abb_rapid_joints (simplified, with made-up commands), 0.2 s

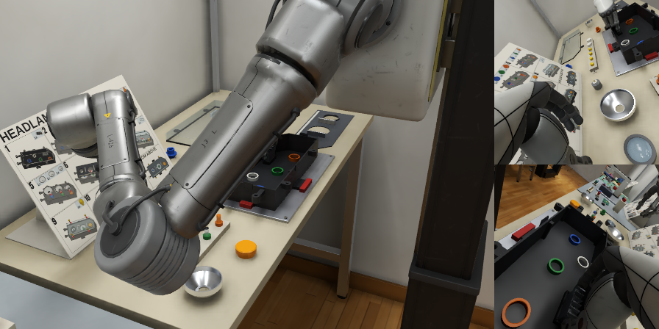R joints 11 67 -46 117 86 -48 -58, 396 -309 43, -1 0 -100, 3 100 0, 24, tips 14 22 134, 16 77 135, 7 48 68, -11 47 60. L joints 20 43 -32 117 62 -70 -20, 532 181 143, 0 0 -100, -36 93 0, 45, tips 14 -20 134, 25 -81 135, 6 -81 135, -11 -43 71. Torso joints 891. Base. Camera -113 905 694, 38 -80 -47, -90 -43 -1
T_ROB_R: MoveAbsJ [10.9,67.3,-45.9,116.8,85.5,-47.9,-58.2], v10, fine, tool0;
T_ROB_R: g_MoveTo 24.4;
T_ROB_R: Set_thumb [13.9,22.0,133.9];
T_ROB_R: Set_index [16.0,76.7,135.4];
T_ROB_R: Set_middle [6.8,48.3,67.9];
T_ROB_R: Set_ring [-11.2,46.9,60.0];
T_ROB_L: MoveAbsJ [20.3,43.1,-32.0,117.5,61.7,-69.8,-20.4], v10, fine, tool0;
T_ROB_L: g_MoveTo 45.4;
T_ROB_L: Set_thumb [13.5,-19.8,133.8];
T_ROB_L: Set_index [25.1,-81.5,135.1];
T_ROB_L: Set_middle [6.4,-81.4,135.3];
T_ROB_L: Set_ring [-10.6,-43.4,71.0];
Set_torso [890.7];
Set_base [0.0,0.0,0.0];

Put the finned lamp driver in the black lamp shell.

T_ROB_R: g_MoveTo 24.9;
T_ROB_R: Set_thumb [14.0,21.4,133.8];
T_ROB_R: Set_index [17.0,77.7,135.4];
T_ROB_R: Set_middle [6.8,48.1,68.1];
T_ROB_R: Set_ring [-11.2,46.3,60.4];
T_ROB_L: g_MoveTo 45.5;
T_ROB_L: Set_thumb [13.6,-19.7,133.8];
T_ROB_L: Set_index [25.4,-82.3,135.4];
T_ROB_L: Set_ring [-10.6,-42.7,71.6];
Set_base [0.1,0.1,0.0];
